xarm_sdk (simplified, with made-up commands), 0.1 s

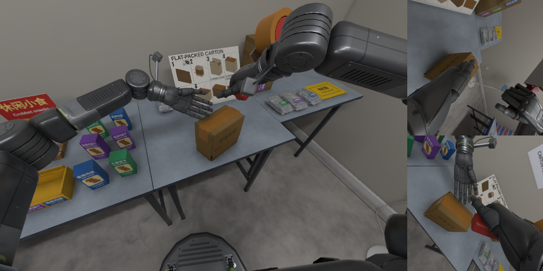R 451 -172 1103, 15 -26 -95, 83 55 -1, 0, tips 65 96 79, 22 51 78, 5 37 73, -12 36 69, -29 45 70. L 497 -62 1076, -57 -82 7, -55 44 71, 30, tips 55 -104 74, 27 -144 97, 5 -153 102, -17 -145 98, -40 -122 85. Base. Head -6 46. Camera 94 -9 1372, 66 -7 -75, -11 -99 0
right.set_servo_cartesian([451.1, -172.0, 1103.4, -179.1, 17.4, 123.7])
right.set_gripper_position(0)
right.move_thumb(64.8, 96.4, 78.9)
right.move_index(22.1, 50.6, 77.6)
right.move_middle(4.9, 36.7, 73.1)
right.move_ring(-11.8, 35.8, 68.6)
right.move_little(-28.7, 45.4, 69.5)
left.set_servo_cartesian([496.6, -62.0, 1075.6, 84.7, -44.8, -31.0])
left.set_gripper_position(265)
left.move_thumb(55.1, -103.6, 74.3)
left.move_index(27.3, -143.6, 96.9)
left.move_middle(4.7, -153.5, 102.2)
left.move_ring(-17.2, -144.8, 97.8)
left.move_little(-39.6, -122.5, 85.4)
base.move(0.0, 0.0, 0.0)
head.move(-6.1, 45.9)

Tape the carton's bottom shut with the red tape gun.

right.set_servo_cartesian([455.0, -232.5, 1067.7, -167.0, 26.1, 133.1])
right.move_thumb(64.8, 96.1, 79.1)
right.move_index(22.2, 49.9, 75.0)
right.move_middle(5.4, 38.6, 69.1)
right.move_ring(-11.8, 37.0, 65.1)
right.move_little(-28.8, 45.5, 68.3)
left.set_servo_cartesian([495.6, -62.0, 1066.6, 84.1, -43.6, -31.0])
left.set_gripper_position(263)
left.move_index(27.2, -143.6, 96.9)
left.move_middle(4.7, -153.5, 102.3)
left.move_ring(-22.0, -148.5, 92.5)
left.move_little(-45.9, -126.1, 79.0)
base.move(0.0, 0.1, 0.0)
